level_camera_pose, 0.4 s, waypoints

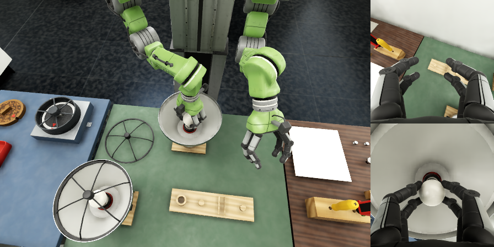R 7 680 396, 0 100 0, 74 0 -67, 35, tips 19 -26 146, 18 25 146, -18 24 146, -18 -25 146. L 222 547 186, 16 74 -65, -97 0 -24, 54, tips 18 35 146, 18 -35 147, -18 -35 146, -18 35 147. Base. Camera 890, -1 88 48, 100 2 0
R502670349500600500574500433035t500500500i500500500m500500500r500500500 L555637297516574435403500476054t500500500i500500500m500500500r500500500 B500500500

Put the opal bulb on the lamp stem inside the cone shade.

R502670349500600500514500401020t500508498i502488497m502489498r502513497 L556637297516574435403500476054
